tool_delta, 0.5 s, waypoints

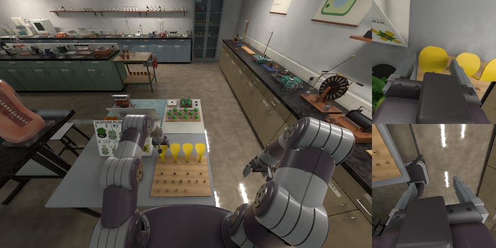R 373 670 292, 0 100 0, 100 0 0, 94. L -178 764 547, -1 96 27, 100 0 1, 88. Base. Camera 900, 0 70 71, 100 0 0

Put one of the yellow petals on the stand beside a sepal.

R500500500500500500500 L494500520500500500500
